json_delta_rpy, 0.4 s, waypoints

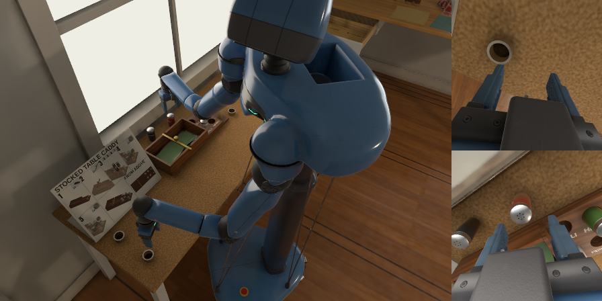R 331 -689 889, 0 0 -100, -91 -42 0, 64. L 471 49 847, 0 0 -100, -42 -91 0, 67. Base. Camera 314 718 2050, -14 -66 -74, -98 19 1

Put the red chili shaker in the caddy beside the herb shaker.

{"right": {"position": {"x": -12.2, "y": -12.1, "z": -0.5}}, "left": {"position": {"x": 0.0, "y": -0.2, "z": 0.0}}, "base": {"forward": 11.3, "left": 11.6, "turn_left": -0.1}}
